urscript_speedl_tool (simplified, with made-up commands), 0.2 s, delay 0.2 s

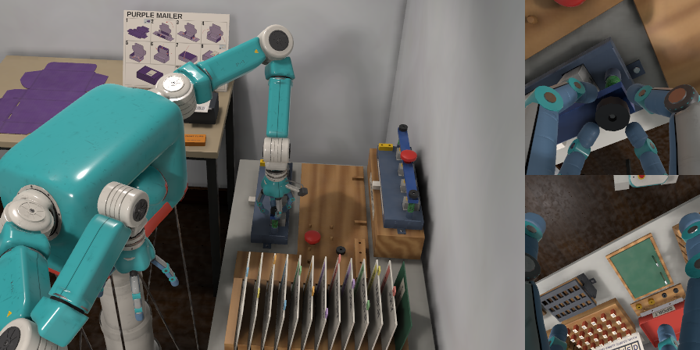R -237 986 890, 0 100 0, 98 0 20, 126, tips 0 -73 123, 72 0 123, 0 72 123, -72 0 123. L 48 1276 1450, 0 100 1, 22 1 -98, 37, tips 0 25 123, 26 0 124, 0 -26 123, -25 0 124. Base. Camera 1388, 1 62 78, 100 -1 0

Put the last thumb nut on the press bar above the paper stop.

right: speedl(in_tool([0.000, 0.000, 0.000, 0.00, 0.00, 0.00]), a=5)
right: rq_move(0)
right: set_thumb([0.000, 0.000, 0.000])
right: set_index([0.000, 0.000, 0.000])
right: set_middle([0.000, 0.000, 0.000])
right: set_ring([0.000, 0.000, 0.000])
left: speedl(in_tool([0.017, 0.010, -0.081, 0.00, -0.01, -0.22]), a=5)
left: rq_move(179)
left: set_thumb([0.000, 0.000, 0.000])
left: set_index([0.000, 0.000, 0.000])
left: set_middle([0.000, 0.000, 0.000])
left: set_ring([0.000, 0.000, 0.000])
set_base([0.000, 0.000, 0.00])
